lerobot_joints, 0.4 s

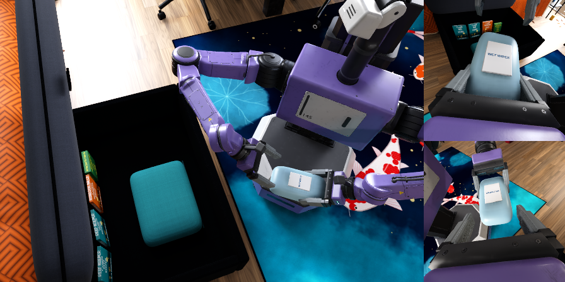R joints 102 71 86 124 123 69 -78, 386 -95 660, -14 81 -57, 98 17 0, 94. L joints 146 49 32 140 -12 -12 117, 365 25 599, 14 -81 -58, -99 -17 0, 88. Torso joints 311. Camera 846 -102 1592, -44 -20 -88, -44 90 2
{"right_j1.pos": 102.0, "right_j2.pos": 71.0, "right_j3.pos": 86.0, "right_j4.pos": 123.6, "right_j5.pos": 122.9, "right_j6.pos": 69.3, "right_j7.pos": -77.8, "right_grip.pos": 100, "left_j1.pos": 145.6, "left_j2.pos": 49.5, "left_j3.pos": 32.3, "left_j4.pos": 140.2, "left_j5.pos": -11.7, "left_j6.pos": -12.5, "left_j7.pos": 117.4, "left_grip.pos": 94, "t1.pos": 310.5}

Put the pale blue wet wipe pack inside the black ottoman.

{"right_j1.pos": 97.8, "right_j2.pos": 67.6, "right_j3.pos": 82.5, "right_j4.pos": 125.9, "right_j5.pos": 120.9, "right_j6.pos": 59.5, "right_j7.pos": -74.8, "right_grip.pos": 100, "left_j1.pos": 145.6, "left_j2.pos": 49.8, "left_j3.pos": 32.3, "left_j4.pos": 140.3, "left_j5.pos": -11.7, "left_j6.pos": -12.5, "left_j7.pos": 117.3, "left_grip.pos": 83, "t1.pos": 310.7}
